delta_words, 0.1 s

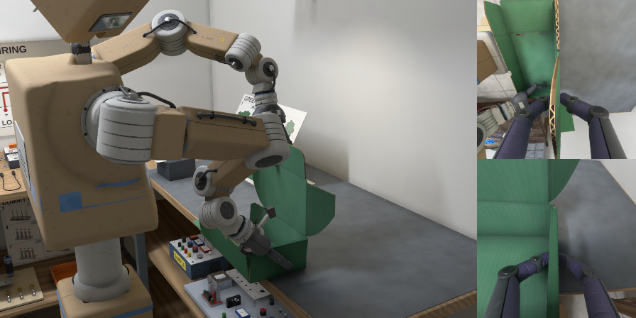R 101 629 1132, 67 69 26, 40 -4 -92, 2, tips 0 -16 143, 0 3 143. L 86 424 1299, 13 95 -27, 90 0 43, 0, tips 0 11 144, 0 -2 144. Base. Camera 659, -1 30 95, 100 2 0

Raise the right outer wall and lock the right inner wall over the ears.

R left 1 down 11 tipnear 1 tipleft 1 close 2t500520491i500466476 L down 3 tipaway 0t500477487i500533474 B500500500
